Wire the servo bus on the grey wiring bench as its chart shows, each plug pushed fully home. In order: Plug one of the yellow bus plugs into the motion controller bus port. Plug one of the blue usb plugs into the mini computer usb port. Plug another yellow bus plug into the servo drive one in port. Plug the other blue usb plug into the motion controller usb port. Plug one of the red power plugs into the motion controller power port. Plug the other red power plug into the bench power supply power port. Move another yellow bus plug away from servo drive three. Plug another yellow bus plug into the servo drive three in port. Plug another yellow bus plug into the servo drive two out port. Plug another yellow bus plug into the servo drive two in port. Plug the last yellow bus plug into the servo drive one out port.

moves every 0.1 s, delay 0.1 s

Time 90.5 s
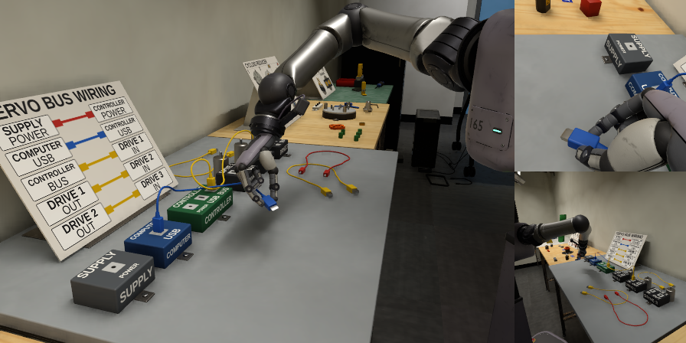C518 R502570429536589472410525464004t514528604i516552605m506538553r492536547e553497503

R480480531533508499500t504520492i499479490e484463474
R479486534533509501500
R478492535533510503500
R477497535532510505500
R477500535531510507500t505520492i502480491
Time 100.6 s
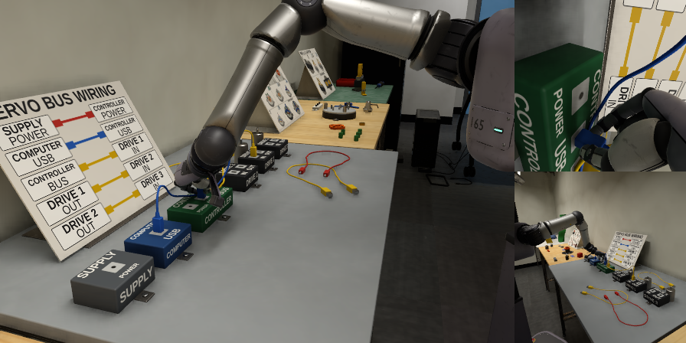C518 R469583467527567569404510528002t511530603i513553605m506538553r492536547e521493457

R502498499499497496500
R502498499t504530484e502499506
R502499499499498498500
hold
hold
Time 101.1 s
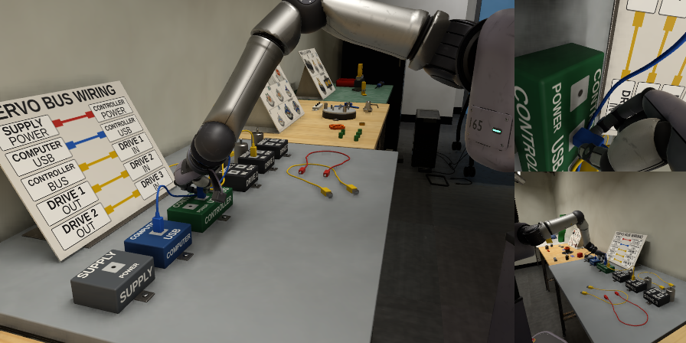C518 R469582467527567569404513524003t513530603i513553605m506538553r492536547e522492459

hold
Rt501519492i504478491
Rt500503499i500496499
Rt500499500i500501500
Rt500498500i500502500
Rt500497500i500502500
Rt500497500i500502500
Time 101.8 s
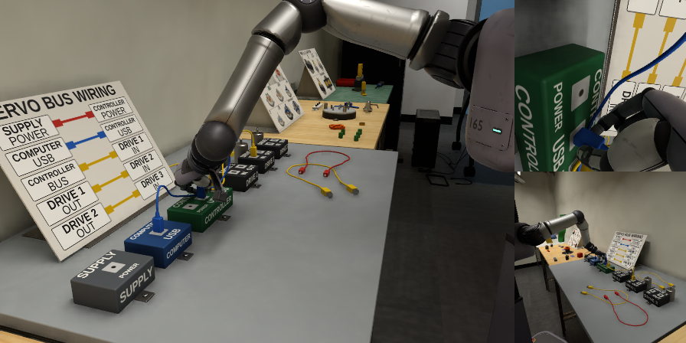C518 R469582467527568569404514524007t513528603i512557606m506538553r492536547e522492460

Rt500497500
hold
R499494495t500496500m500499503r500499503
R495484486t500496501m500499506r500498505
R493470479499501501500t500496501i500501500m500498506r500498505
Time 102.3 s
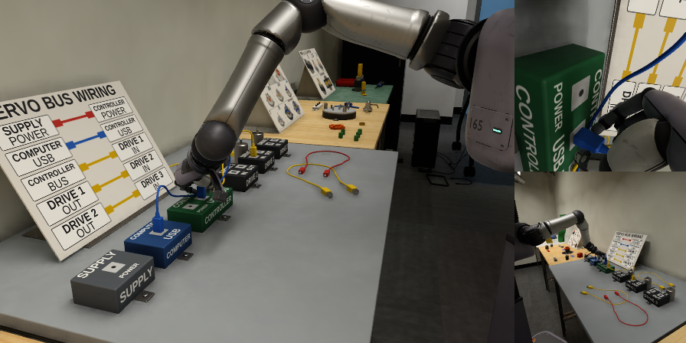C518 R469582467527568569404514524012t513523603i512558606m506537554r492535549e522492460

R496457481495502502500t500497501m500500503r500499505
R505449495489503504500t500497500i500501499m500500502e522466526
R518447519482504506500m500500502e539462556
R531454541476505508500t500498500i500502500r500500501
R541469558473506510500m499500502
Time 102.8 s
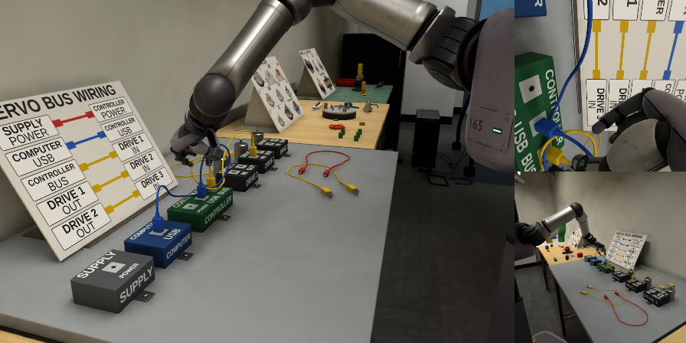C518 R472562467525580554404512526017t512519604i512560605m506536560r492534555e533477473

R543485557475506509500t500498500i500502500m499501502
R534497541481504507500e562518566
R523501525488502504500i500501500
R514502516492501503500
R511502515494502502500
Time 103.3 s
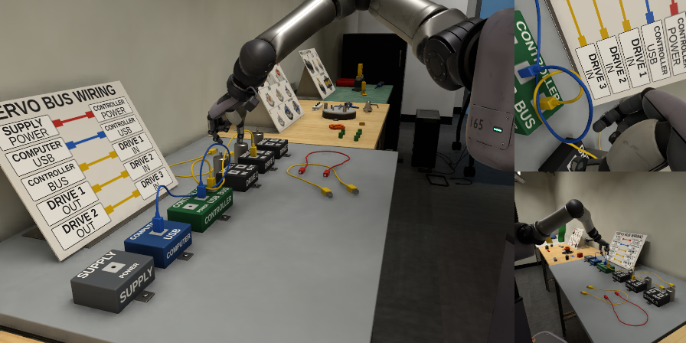C518 R484559484518594529404510528020t512517604i513562605m505537562r492534555e558482500

R512504514494501502500e517491503
R512504515494501502500e505454473
R513501517494501503500e500441460
R514499519493502503500t500499500i500501500e502451464
R522502530487503505500e506463469
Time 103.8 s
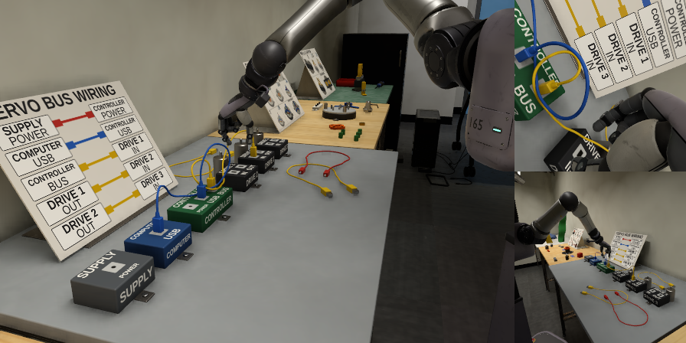C518 R489561490515597521404509528020t512517604i513563605m505537562r492534555e561472495

R531508544482504506500e506471472
R535509549480504507500e484474458
R530506542484504508500e470485458
R524504533487503507500e468496470
R519504528488502506500e478507491
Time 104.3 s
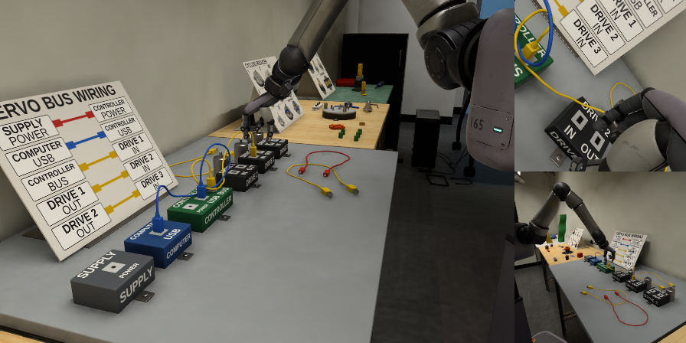C518 R501564506507600497405508531021t512516604i513563605m505537562r492534555e559459480

R521506530488502506500e485514506
R529511541483502507500e488524522
R538515553479503510500e497536541
R546518563475503512500e507550556
R550521566473504512500e515563561
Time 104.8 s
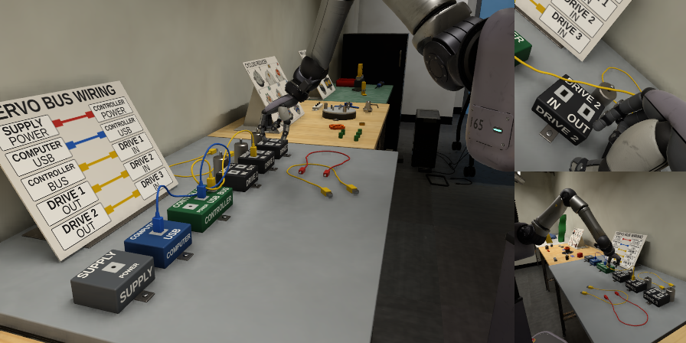C518 R513569526493595470406504533021t512516604i513563605m505537562r492534555e553470488

R549522564473503512500
R547523559475503512500
R540524549478502511500
R533525538482502509500
R525526527485501508500
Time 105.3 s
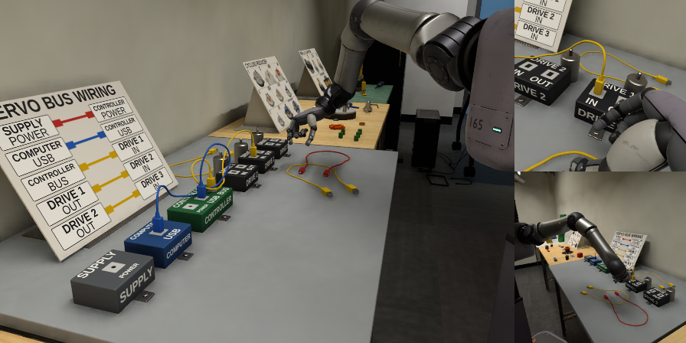C518 R530577548479578441407502536021t512516604i513563605m505537562r492534555e563496507

R515528512490502506500
R506529500494502504500
R500521494
R498511495
R498503497500500500500
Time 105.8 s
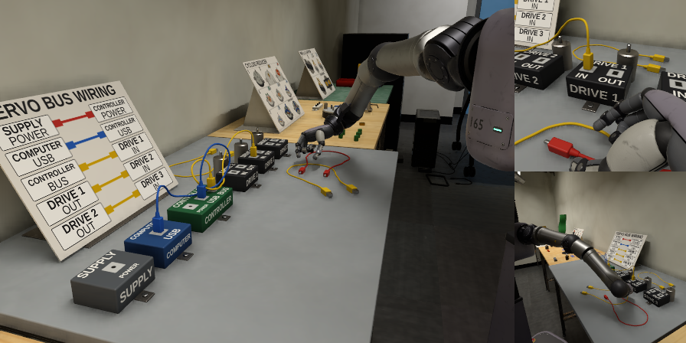C518 R535588551473568432407500537021t512516604i513563605m505537562r492534555e576520512

hold
hold
hold
R495501490501499500500
R491505482
R490509478501498500500
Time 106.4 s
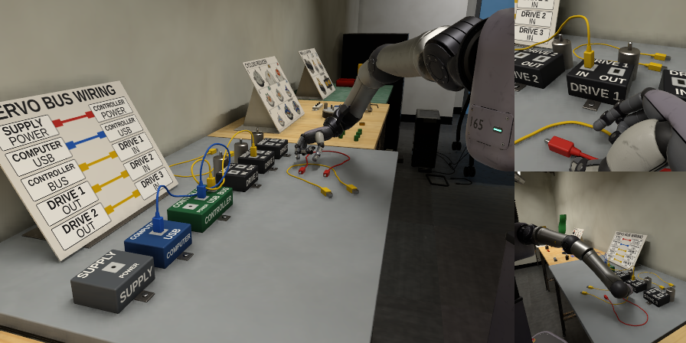C518 R534589550473568432407500537021t512516604i513563605m505537562r492534555e575518512

R492511481
R495511488
R497510493
R499508496t501506499i501494499
Rt501501500i500498500
